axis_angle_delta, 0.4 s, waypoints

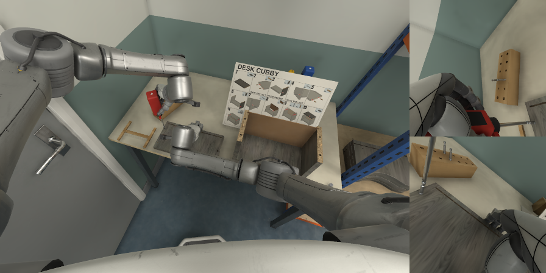R 610 18 805, -3 1 -100, 93 -35 -3, 104, tips 6 -38 116, 25 137 118, 6 136 118, -11 135 116. L 689 136 974, -5 52 -85, -99 -12 -1, 36, tips 14 -23 134, 24 -76 136, 7 -75 135, -11 -73 132. Base. Head -5 56. Camera 128 -6 1572, 55 -5 -83, -9 -100 0

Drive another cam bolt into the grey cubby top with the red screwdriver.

right position: -0.1 0.0 -0.2; rotation: -0.26 -0.85 0.46 0.8; thumb: -0.2 0.9 0.5; index: 0.0 -0.1 0.0; middle: 0.0 -0.1 0.0; ring: 0.0 -0.1 0.1
left position: -0.1 0.0 1.2; rotation: 0.01 0.24 -0.97 0.5; gripper: 2.0; thumb: 0.8 -5.1 -2.4; index: -0.3 3.1 -1.2; middle: -0.1 1.3 -0.5; ring: -0.1 1.0 -0.3
base: 0.0 0.0 0.0
